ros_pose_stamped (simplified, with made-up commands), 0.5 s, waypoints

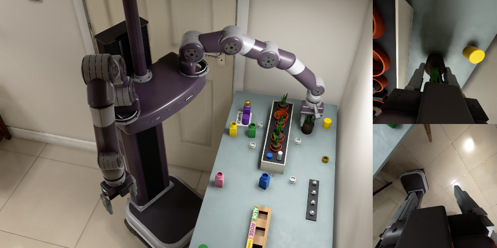R 300 -404 1054, 0 0 -100, 0 -100 0, 94. L 462 531 857, 1 0 -100, 83 56 1, 49. Base. Camera 1060 -754 2210, -53 47 -71, 70 72 -5
right_pose: {position: {x: 0.2995, y: -0.4037, z: 1.0535}, orientation: {x: -1.000, y: 0.000, z: 0.001, w: 0.000}}
right_gripper: {position: 0.0940}
left_pose: {position: {x: 0.4617, y: 0.5313, z: 0.8566}, orientation: {x: 0.469, y: 0.883, z: 0.003, w: 0.002}}
left_gripper: {position: 0.0494}
base: {forward: 0.0000, left: 0.0000, turn_left: 0.000}

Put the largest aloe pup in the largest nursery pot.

right_pose: {position: {x: 0.2995, y: -0.4035, z: 1.0536}, orientation: {x: -1.000, y: 0.000, z: 0.001, w: 0.000}}
left_pose: {position: {x: 0.4616, y: 0.5309, z: 0.9166}, orientation: {x: 0.475, y: 0.880, z: 0.003, w: 0.002}}
left_gripper: {position: 0.0472}
base: {forward: -0.0001, left: 0.0000, turn_left: 0.000}
